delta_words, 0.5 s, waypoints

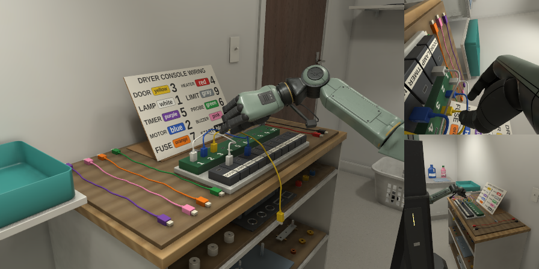R 76 284 887, -61 65 46, -73 -22 -65, 12, tips 21 34 149, 21 78 150, 8 52 89, -13 48 80. Base. Camera 1267, 0 32 95, 100 0 0

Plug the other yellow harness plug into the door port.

R right 86 up 1 near 44 tipaway 7 cw 4 tipleft 1 close 2t499501500i499500500m501500499r500500500 B500500500
